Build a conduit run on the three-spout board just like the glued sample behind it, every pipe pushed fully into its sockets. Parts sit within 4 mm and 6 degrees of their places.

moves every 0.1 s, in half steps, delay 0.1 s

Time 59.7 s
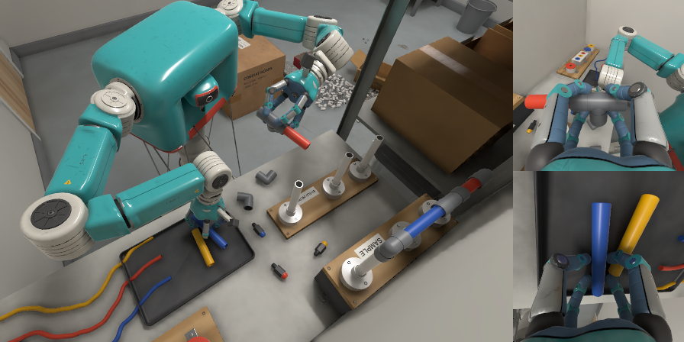C555 R469675323484597480402482494034t500476623i524500624m500524623r476500623e416614296 L510603354437531429439424521033t500522621i522500622m500475621r475500621e550614459

Rt500515491i473500485m500476486r524500486 L527530559466484511500i463494475m499542466r542495466
Rt500520487i467500479m500470480r530500480 L535540577456478514500i463494475m499542466r542495466
Rt500518489i470500481m500472482 L537544589449474516500i463494475m499542466r542495466
R499494503t500522486i464500474m500466475r534500475 L537544589449474516500i463494475r542495466
R499486504t500525483i461500469m500463471r537500471 L534540581452476513500i463494475r542495466
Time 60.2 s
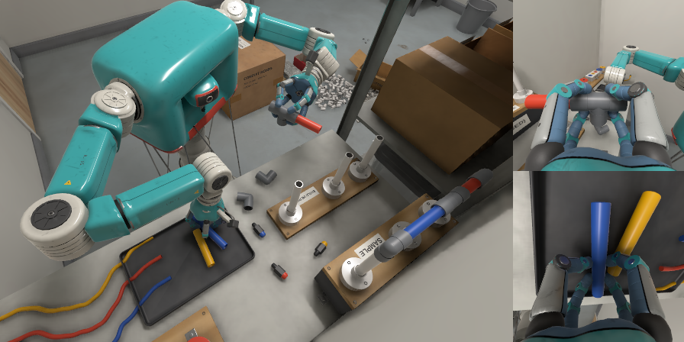C555 R469676323484597480402482494023t500482621i520500622m500519621r481500621e416614296 L519612371449497414442427537033t500522621i522500622m500476621r475500621e556640484

R502470506t500524484i463500471m500465473r535500473 L529536571459478511500i463494475r542495466
R504454513504500499500t500518489i470500480m500471481r529500481 L525532559468480510500i463494475r542495466
R510440531510498497500t500517490i471500481m500472482r528500482 L517520541478486509500i463493475r542495466
R514432550515494495500 L510514524485492505500i463493475r542495466
R519430574521490493500e528470508 L504506511492496502500i463493475r542495466
